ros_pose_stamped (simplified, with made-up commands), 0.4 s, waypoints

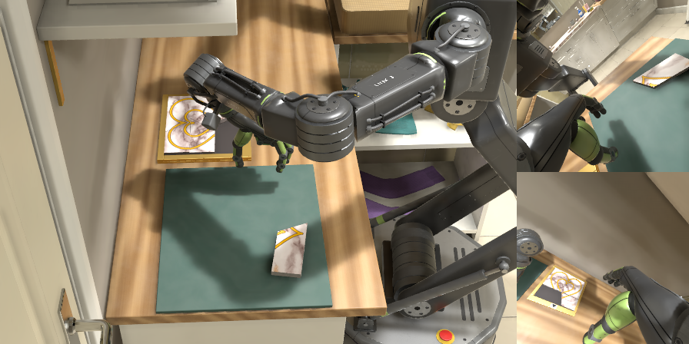R 425 19 366, 0 0 -100, 100 0 0, 96, tips 15 -12 123, 21 106 124, 4 106 125, -13 107 122, -28 104 102. L 396 263 69, 2 1 -100, 100 4 2, 64, tips 15 -7 124, 24 -86 126, 6 -86 125, -10 -40 66, -21 -39 59. Base. Camera 288 1382 1085, 7 -73 -68, -100 -9 -1
right_pose: {position: {x: 0.4249, y: 0.0194, z: 0.3658}, orientation: {x: -0.707, y: -0.707, z: 0.002, w: 0.000}}
right_gripper: {position: 0.0960}
right_thumb: {thumb_x: 0.0149, thumb_y: -0.0120, thumb_z: 0.1231}
right_index: {index_x: 0.0211, index_y: 0.1056, index_z: 0.1242}
right_middle: {middle_x: 0.0039, middle_y: 0.1063, middle_z: 0.1253}
right_ring: {ring_x: -0.0126, ring_y: 0.1067, ring_z: 0.1216}
right_little: {little_x: -0.0282, little_y: 0.1044, little_z: 0.1022}
left_pose: {position: {x: 0.3958, y: 0.2625, z: 0.0690}, orientation: {x: 0.692, y: 0.721, z: 0.011, w: 0.006}}
left_gripper: {position: 0.0639}
left_thumb: {thumb_x: 0.0153, thumb_y: -0.0072, thumb_z: 0.1243}
left_index: {index_x: 0.0236, index_y: -0.0860, index_z: 0.1255}
left_middle: {middle_x: 0.0062, middle_y: -0.0862, middle_z: 0.1250}
left_ring: {ring_x: -0.0098, ring_y: -0.0399, ring_z: 0.0659}
left_little: {little_x: -0.0215, little_y: -0.0388, little_z: 0.0595}
base: {forward: 0.0000, left: 0.0000, turn_left: 0.000}

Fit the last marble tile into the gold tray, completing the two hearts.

right_pose: {position: {x: 0.4246, y: 0.0193, z: 0.3666}, orientation: {x: -0.707, y: -0.707, z: 0.001, w: 0.000}}
left_pose: {position: {x: 0.3341, y: 0.4160, z: 0.0540}, orientation: {x: 0.716, y: 0.699, z: 0.000, w: -0.009}}
left_gripper: {position: 0.0642}
left_thumb: {thumb_x: 0.0154, thumb_y: -0.0073, thumb_z: 0.1243}
left_index: {index_x: 0.0236, index_y: -0.0860, index_z: 0.1248}
left_middle: {middle_x: 0.0063, middle_y: -0.0865, middle_z: 0.1250}
left_ring: {ring_x: -0.0099, ring_y: -0.0399, ring_z: 0.0655}
left_little: {little_x: -0.0208, little_y: -0.0393, little_z: 0.0597}
